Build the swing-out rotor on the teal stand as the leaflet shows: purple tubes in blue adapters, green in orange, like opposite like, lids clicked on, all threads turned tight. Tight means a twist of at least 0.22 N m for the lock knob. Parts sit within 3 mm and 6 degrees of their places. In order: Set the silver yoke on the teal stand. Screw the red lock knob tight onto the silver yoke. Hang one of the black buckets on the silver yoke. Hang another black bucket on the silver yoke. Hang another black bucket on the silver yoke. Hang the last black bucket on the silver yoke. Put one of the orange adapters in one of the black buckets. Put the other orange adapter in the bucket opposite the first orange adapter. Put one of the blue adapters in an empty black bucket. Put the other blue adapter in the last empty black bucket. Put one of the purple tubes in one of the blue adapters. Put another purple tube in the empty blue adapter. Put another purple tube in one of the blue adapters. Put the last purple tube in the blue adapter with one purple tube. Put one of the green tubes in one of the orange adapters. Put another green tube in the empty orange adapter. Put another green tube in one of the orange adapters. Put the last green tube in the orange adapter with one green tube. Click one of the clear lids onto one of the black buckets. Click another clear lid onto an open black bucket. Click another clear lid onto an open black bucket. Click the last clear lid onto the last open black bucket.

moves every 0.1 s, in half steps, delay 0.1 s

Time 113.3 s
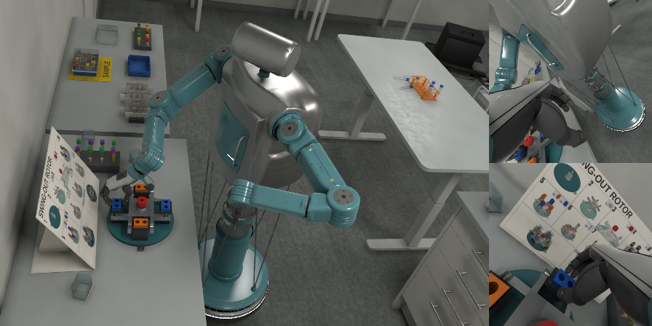C539 R441801544499600499401499487034t515523624i521572625m504573625e468749621 L539776523500600500512500401053t515487624i521419625m504419625e607716483

R483460558501476498500t501510498i500493499m500496499
R476472590500462497500t500502500i500498500m500498500
R470478614500454497500t500501500i500499500e442490650
R469484625501448498500t501512497i500492498m500495499e456480665
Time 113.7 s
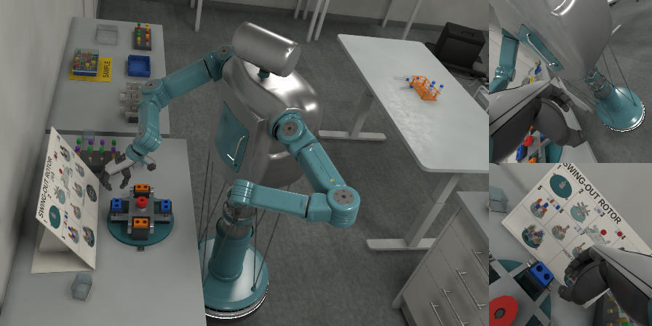C539 R437793557499600499405499468027t515528623i521569625m504571625e459747636 L539776523500600500512500401053t515487624i521419625m504419625e607716483

R468486627501446498500t500499500i500499500m500498500e473470666
R468490627501446498500t500503500i500497500m500498500e492464664
R468492630501446498500t501510497i500493498m500496499e508456656
R468494627501446498500t500496502i500502501m500499501e521452643
